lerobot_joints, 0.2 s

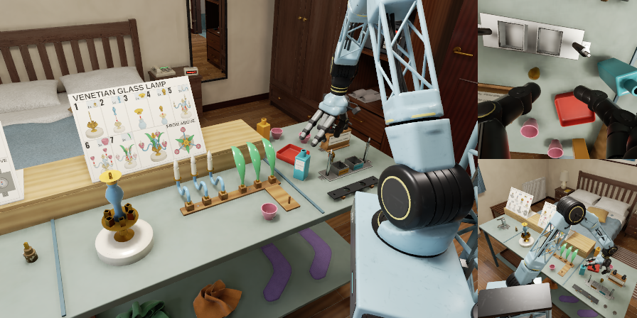R joints 60 33 -16 107 14 42 -134, 247 -603 1004, 1 1 -100, 65 76 2, 46, tips 0 -36 176, 30 123 159, 0 34 178, -30 125 157. Torso joints 567. Base. Camera 283 652 1651, 22 -81 -54, -96 -27 1
{"j1.pos": 60.4, "j2.pos": 33.4, "j3.pos": -16.2, "j4.pos": 107.4, "j5.pos": 14.3, "j6.pos": 41.8, "j7.pos": -134.3, "grip.pos": 30, "thumb_x.pos": 0.0, "thumb_y.pos": -35.9, "thumb_z.pos": 175.6, "index_x.pos": 30.3, "index_y.pos": 123.0, "index_z.pos": 158.6, "middle_x.pos": 0.0, "middle_y.pos": 33.7, "middle_z.pos": 177.9, "ring_x.pos": -30.3, "ring_y.pos": 124.8, "ring_z.pos": 156.8, "t1.pos": 567.1, "forward.pos": 0.0, "left.pos": 0.0, "turn_left.pos": 0.0}

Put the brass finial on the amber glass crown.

{"j1.pos": 63.8, "j2.pos": 38.6, "j3.pos": -15.6, "j4.pos": 102.9, "j5.pos": 15.6, "j6.pos": 41.1, "j7.pos": -137.1, "grip.pos": 30, "thumb_x.pos": 0.0, "thumb_y.pos": -35.6, "thumb_z.pos": 175.5, "index_x.pos": 30.3, "index_y.pos": 125.0, "index_z.pos": 156.7, "middle_x.pos": 0.0, "middle_y.pos": 34.1, "middle_z.pos": 178.1, "ring_x.pos": -30.3, "ring_y.pos": 125.1, "ring_z.pos": 156.4, "t1.pos": 567.3, "forward.pos": 0.3, "left.pos": 0.0, "turn_left.pos": 0.0}
